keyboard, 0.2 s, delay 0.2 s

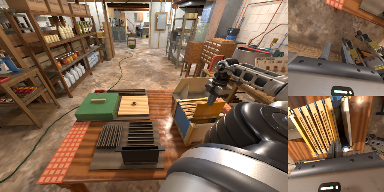R 367 369 453, 1 100 0, 10 0 -99, 2. L -398 317 33, 0 100 0, 99 0 11, 34. Base. Head -46 36. Camera 646, 0 58 81, 100 0 0

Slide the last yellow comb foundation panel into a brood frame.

R> f29 x2
